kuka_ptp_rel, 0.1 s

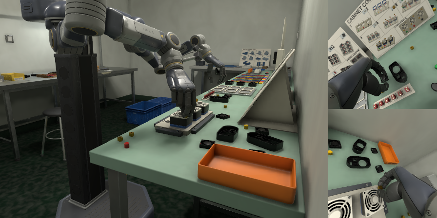R joints 27 99 -102 100 63 -92 116, 509 -142 69, 1 1 -100, 75 -66 0, 6, tips 15 36 124, 23 58 125, 6 57 125, -11 43 56, -22 42 51. L joints 86 65 -67 105 64 -81 8, 452 407 99, 0 0 -100, -100 0 0, 23, tips 15 -28 124, 24 -66 126, 6 -66 126, -10 -40 66, -21 -39 59. Torso joints 477. Base. Camera 775 -791 267, -45 85 -26, 88 47 0

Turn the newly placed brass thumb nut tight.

R: PTP_REL {A1 -0.25, A2 0.06, A3 -0.15, A4 -0.18, A5 0.18, A6 -0.33, A7 0.41}
R: GRIP(0.0)
L: GRIP(22.6)
